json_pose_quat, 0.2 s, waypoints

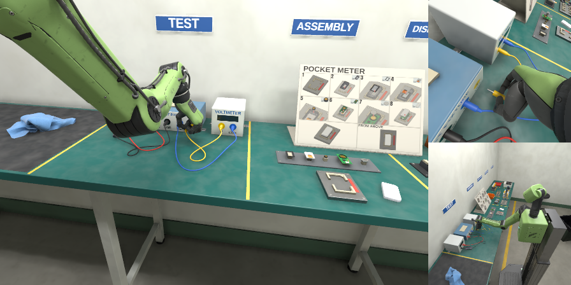R 582 -328 30, 25 35 -90, -10 -92 -39, 0, tips 18 36 105, 19 56 108, 6 45 63, -11 43 55. Base. Camera -193 -428 367, 90 0 -44, 1 -100 3
{"arm": {"position": [0.582, -0.328, 0.030], "rotation": [0.190, -0.972, 0.075, -0.114], "gripper": 0.000, "thumb": [0.018, 0.036, 0.105], "index": [0.019, 0.056, 0.108], "middle": [0.006, 0.045, 0.063], "ring": [-0.011, 0.043, 0.055]}, "base": [0.000, 0.000, 0.000]}

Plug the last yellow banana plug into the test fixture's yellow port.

{"arm": {"position": [0.597, -0.330, 0.030], "rotation": [0.194, -0.972, 0.076, -0.110], "thumb": [0.022, 0.057, 0.093], "index": [0.024, 0.034, 0.090]}}
